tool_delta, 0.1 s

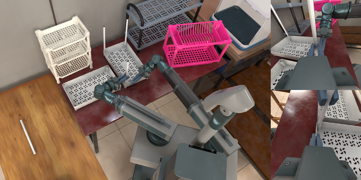R 103 1419 914, -63 71 -32, -49 -6 87, 2. L 58 1320 895, 66 29 69, 73 0 -69, 10. Camera 2214, 8 85 51, 100 -9 0

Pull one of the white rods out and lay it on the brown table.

R500500502500499500498 L516499495500509500490
